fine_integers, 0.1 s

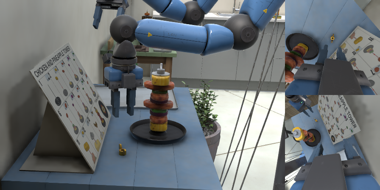R 617 -92 328, 22 51 -83, 92 -40 0, 69. L 587 233 131, 0 0 -100, 96 27 0, 32. Base. Camera 679 1181 474, -14 -94 -30, -99 14 3
61720,-9172,32828,-22905,-14932,-6950,6858,58699,23282,13149,-19011,-24994,42,3215,0,0,0

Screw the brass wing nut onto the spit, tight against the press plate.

61717,-9167,32825,-22903,-14932,-6951,6858,58689,23146,9311,-19022,-25004,23,3215,9,-3,0
